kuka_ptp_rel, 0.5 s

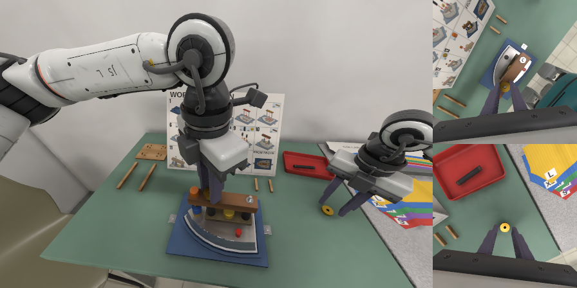R joints 93 65 -91 115 -88 91 -91, 408 -298 44, 0 0 -100, -63 -77 0, 39. L joints 105 22 -79 113 -71 99 -133, 334 45 164, 0 0 -100, -73 -68 0, 27. Torso joints 264. Base. Camera 155 10 444, 77 9 -63, 12 -99 0

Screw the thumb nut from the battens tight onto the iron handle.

R: PTP_REL {A1 -0.01, A2 -0.08, A3 -0.02, A4 -0.11, A5 0.01, A6 0.01, A7 -0.03}
L: PTP_REL {A1 -3.18, A2 -0.39, A3 3.20, A4 0.09, A5 -1.83, A6 2.56, A7 -30.21}
L: GRIP(41.8)
